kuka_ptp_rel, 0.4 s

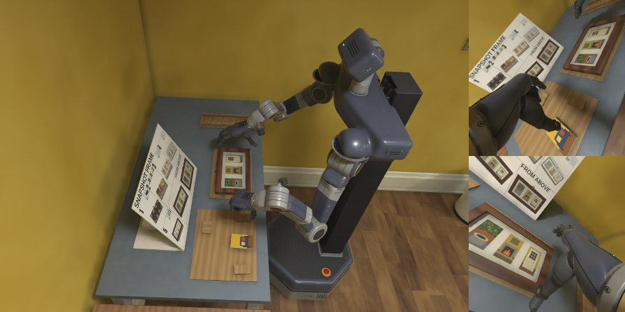R joints 34 42 -71 120 15 -103 50, 441 -98 902, 2 0 -100, 100 0 2, 96, tips 14 -35 108, 21 129 107, 4 129 109, -12 129 106, -30 124 85. L joints 48 27 -18 116 50 -109 -34, 422 272 929, 8 -6 -99, -82 57 -10, 57, tips 15 3 125, 15 -96 126, 6 -44 74, -10 -40 66, -21 -39 59. Torso joints 536. Base. Camera 480 993 1951, -2 -70 -72, -100 -2 4

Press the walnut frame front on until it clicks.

R: PTP_REL {A1 18.98, A2 -0.95, A3 3.23, A4 6.50, A5 10.01, A6 0.73, A7 -13.81}
R: SET_thumb({thumb_x 0.9, thumb_y -1.0, thumb_z -0.9})
L: GRIP(56.9)
